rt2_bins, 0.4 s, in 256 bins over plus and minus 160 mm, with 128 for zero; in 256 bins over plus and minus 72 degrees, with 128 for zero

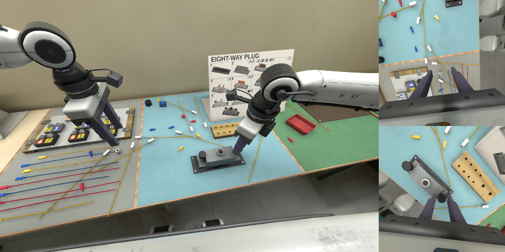R 363 -212 84, 0 0 -100, 65 -76 0, 36. L 420 210 147, 0 0 -100, -100 -7 0, 61. Base. Head -6 50. Camera 147 -8 484, 64 -6 -76, -10 -100 0

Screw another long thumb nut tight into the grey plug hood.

0 128 128 128 128 128 207 183 128 128 128 128 128 128 134 128 128 128 128 128
